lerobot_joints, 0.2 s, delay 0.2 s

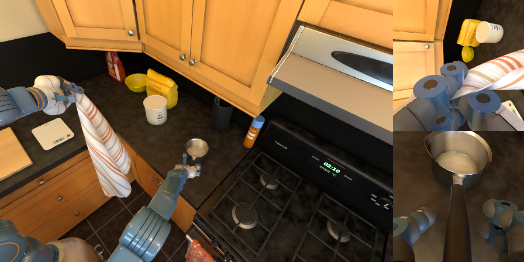R joints -14 63 -1 78 60 -9 0, 699 35 1011, 70 26 -67, 48 -86 16, 55, tips 0 -39 116, 16 38 117, -15 38 117. L joints 9 -21 22 109 -63 50 69, 416 308 1482, 78 45 -42, -28 -36 -89, 0, tips 0 -3 112, 24 1 114, -24 3 113. Torso joints 270. Camera 296 -293 1870, 53 41 -74, 67 -74 8
{"right_j1.pos": -14.3, "right_j2.pos": 62.7, "right_j3.pos": -0.8, "right_j4.pos": 78.5, "right_j5.pos": 60.5, "right_j6.pos": -9.3, "right_j7.pos": -0.3, "right_grip.pos": 48, "right_thumb_x.pos": 0.0, "right_thumb_y.pos": -39.3, "right_thumb_z.pos": 116.1, "right_index_x.pos": 15.6, "right_index_y.pos": 37.8, "right_index_z.pos": 117.5, "right_middle_x.pos": -15.4, "right_middle_y.pos": 37.9, "right_middle_z.pos": 117.5, "left_j1.pos": 8.9, "left_j2.pos": -20.8, "left_j3.pos": 22.2, "left_j4.pos": 109.0, "left_j5.pos": -63.3, "left_j6.pos": 49.8, "left_j7.pos": 69.2, "left_grip.pos": 0, "left_thumb_x.pos": 0.0, "left_thumb_y.pos": -2.6, "left_thumb_z.pos": 111.6, "left_index_x.pos": 23.6, "left_index_y.pos": 1.2, "left_index_z.pos": 114.3, "left_middle_x.pos": -24.0, "left_middle_y.pos": 3.0, "left_middle_z.pos": 113.1, "t1.pos": 270.0}

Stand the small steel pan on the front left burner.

{"right_j1.pos": -30.1, "right_j2.pos": 71.0, "right_j3.pos": -32.2, "right_j4.pos": 67.7, "right_j5.pos": 74.7, "right_j6.pos": 15.0, "right_j7.pos": 14.7, "right_grip.pos": 48, "right_thumb_x.pos": 0.0, "right_thumb_y.pos": -39.5, "right_thumb_z.pos": 115.4, "right_index_x.pos": 15.6, "right_index_y.pos": 37.9, "right_index_z.pos": 117.4, "right_middle_x.pos": -15.4, "right_middle_y.pos": 38.1, "right_middle_z.pos": 117.6, "left_j1.pos": 8.9, "left_j2.pos": -20.7, "left_j3.pos": 22.6, "left_j4.pos": 108.9, "left_j5.pos": -63.4, "left_j6.pos": 50.1, "left_j7.pos": 69.4, "left_grip.pos": 0, "left_thumb_x.pos": 0.0, "left_thumb_y.pos": -13.9, "left_thumb_z.pos": 101.9, "left_index_x.pos": 15.5, "left_index_y.pos": 11.3, "left_index_z.pos": 107.8, "left_middle_x.pos": -15.5, "left_middle_y.pos": 11.0, "left_middle_z.pos": 107.9, "t1.pos": 270.0}
